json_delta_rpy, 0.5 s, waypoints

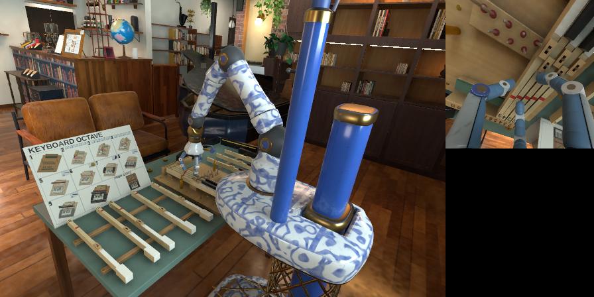R 481 -41 76, 5 -1 -100, -2 100 -1, 49, tips 0 -18 146, 34 20 147, -34 20 147. Base. Camera -282 758 650, 55 -74 -38, -78 -62 8

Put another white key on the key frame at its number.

{"arm": {"position": {"x": -2.9, "y": 34.0, "z": 31.9}, "index": {"index_x": -0.1, "index_y": 0.0, "index_z": 0.3}, "middle": {"middle_x": 0.0, "middle_y": 0.1, "middle_z": -0.4}}}
